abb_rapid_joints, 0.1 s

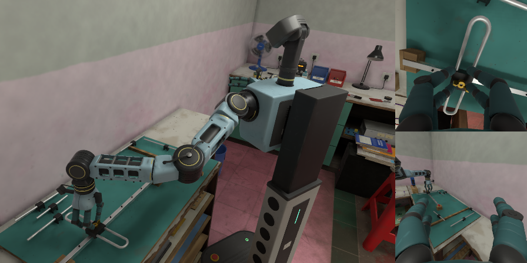R joints 4 50 -2 133 118 -51 34, 385 -79 368, 19 98 -7, 98 -18 12, 112, tips 19 -66 131, 19 66 131, -19 66 131, -19 -66 131. L joints -50 54 67 65 -115 91 -100, 116 740 101, 0 0 -100, 73 -69 0, 18, tips 19 17 131, 19 -17 131, -19 -17 131, -19 18 132. Torso joints 702. Base. Camera -584 862 804, 71 -53 -47, -56 -83 9
T_ROB_R: MoveAbsJ [3.7,50.4,-2.3,133.2,118.4,-50.7,34.1], vmax, fine, tool0;
T_ROB_R: g_MoveTo 111.7;
T_ROB_R: Set_thumb [18.6,-65.8,131.2];
T_ROB_R: Set_index [18.6,65.7,131.2];
T_ROB_R: Set_middle [-18.6,65.7,131.2];
T_ROB_R: Set_ring [-18.6,-65.7,131.2];
T_ROB_L: MoveAbsJ [-50.4,53.8,67.4,65.4,-114.8,90.5,-99.7], vmax, fine, tool0;
T_ROB_L: g_MoveTo 18.1;
T_ROB_L: Set_thumb [18.6,17.1,130.8];
T_ROB_L: Set_index [18.6,-17.3,131.3];
T_ROB_L: Set_middle [-18.6,-16.8,130.7];
T_ROB_L: Set_ring [-18.6,17.5,131.7];
Set_torso [702.0];
Set_base [0.0,0.0,0.0];

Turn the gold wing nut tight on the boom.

T_ROB_L: MoveAbsJ [-50.4,53.8,67.5,65.3,-114.7,90.5,-100.3], vmax, fine, tool0;
T_ROB_L: g_MoveTo 17.7;
T_ROB_L: Set_middle [-18.6,-16.0,130.3];
T_ROB_L: Set_ring [-18.6,15.1,131.0];
Set_base [-0.1,0.0,0.0];
